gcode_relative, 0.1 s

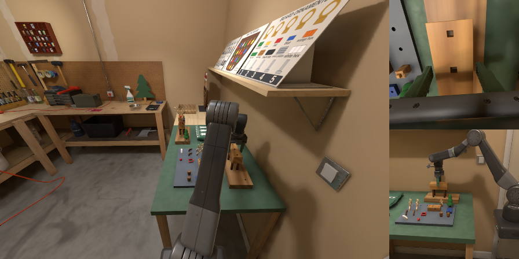R 620 -285 159, 1 0 -100, -2 -100 0, 72. Base. Camera -76 -3 693, 88 -2 -47, -2 -100 0

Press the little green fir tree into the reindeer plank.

G4 P0
